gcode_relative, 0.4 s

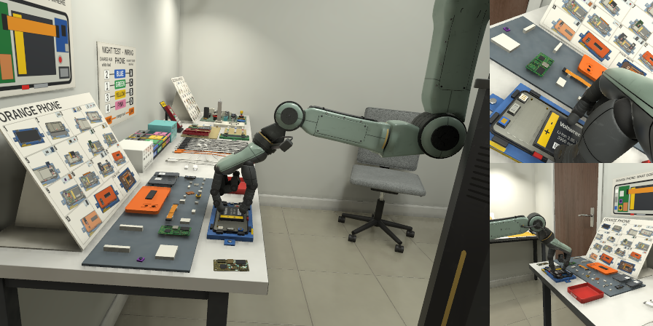R 305 375 38, -7 4 -100, 51 86 -1, 22, tips 19 27 149, 20 82 150, 8 54 76, -14 51 68. Base. Camera -387 771 376, 82 -50 -27, -50 -86 8

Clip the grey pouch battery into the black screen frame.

G91 G1 X-0.3 Y0.3 Z-6.9 A0.0 B0.0 C0.0 S6.4
